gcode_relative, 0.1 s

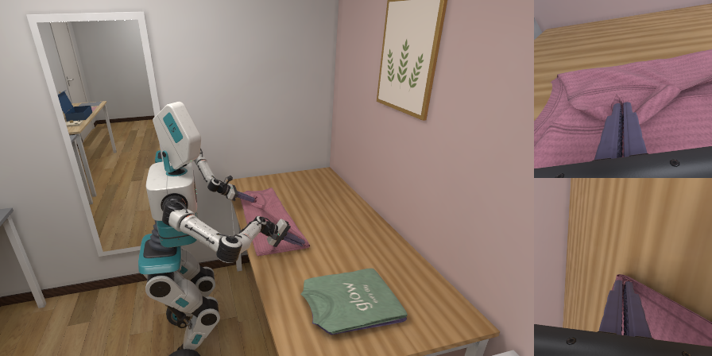R 627 -226 31, 82 1 -57, -57 0 -82, 4. L 473 271 36, 86 1 -50, 1 -100 0, 4. Base. Camera 174 -1545 1050, 19 88 -43, 97 -23 -3

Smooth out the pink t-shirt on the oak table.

T1 G91 G1 X0.0 Y0.0 Z0.0 A0.0 B0.0 C0.0 S1.4
T2 G91 G1 X1.1 Y-0.3 Z4.2 A0.0 B0.0 C0.0 S1.8
